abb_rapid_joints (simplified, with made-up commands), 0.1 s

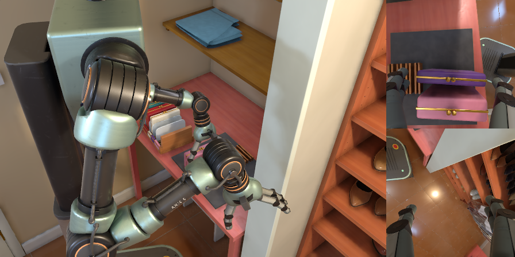R joints -23 18 142 12 -93 17, 362 -266 398, 41 0 -91, 91 -5 40, 126, tips 0 -75 146, 12 74 147, -12 74 147. L joints -12 7 81 27 -62 9, 353 223 110, 14 -28 -95, -95 -32 -5, 126, tips 0 86 139, 12 -84 141, -12 -84 140. Torso joints 923. Base. Camera 112 -795 1185, 13 74 -66, 99 -17 0
T_ROB_R: MoveAbsJ [-22.8,18.1,141.6,12.4,-93.3,16.8], v10, fine, tool0;
T_ROB_R: g_MoveTo 126.1;
T_ROB_R: Set_thumb [0.0,-74.9,145.6];
T_ROB_R: Set_index [11.5,73.7,146.7];
T_ROB_R: Set_middle [-11.5,73.6,146.7];
T_ROB_L: MoveAbsJ [-11.8,7.4,80.9,26.6,-62.2,9.3], v10, fine, tool0;
T_ROB_L: g_MoveTo 126.1;
T_ROB_L: Set_thumb [0.0,85.8,139.2];
T_ROB_L: Set_index [11.5,-84.3,140.6];
T_ROB_L: Set_middle [-11.5,-84.1,140.2];
Set_torso [923.4];
Set_base [0.0,0.0,0.0];

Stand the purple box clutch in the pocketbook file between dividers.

T_ROB_L: MoveAbsJ [-11.0,7.1,78.1,26.7,-60.4,8.2], v150, fine, tool0;
T_ROB_L: Set_thumb [0.0,86.0,139.5];
T_ROB_L: Set_index [11.5,-84.6,140.1];
T_ROB_L: Set_middle [-11.5,-84.2,140.1];
Set_base [0.2,-0.1,0.0];
